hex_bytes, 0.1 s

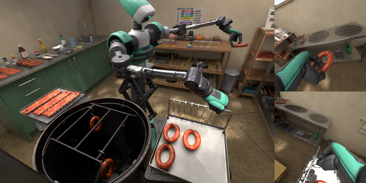R 317 428 470, 15 94 30, 92 -2 -40, 0, tips 15 41 125, 17 50 125, 6 45 66, -10 41 58, -22 41 53. L 746 350 1089, 8 94 -34, -99 9 4, 18, tips 15 -27 124, 24 -61 126, 7 -59 126, -10 -43 56, -22 -42 51. Base. Camera 1566, -3 56 83, 100 6 0

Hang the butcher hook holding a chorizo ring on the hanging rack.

7FD7FE761800800800FFF800800800800800800800800800800800800800800800800800800800800800F6A800800800800800800800800800800800800800800800800800800
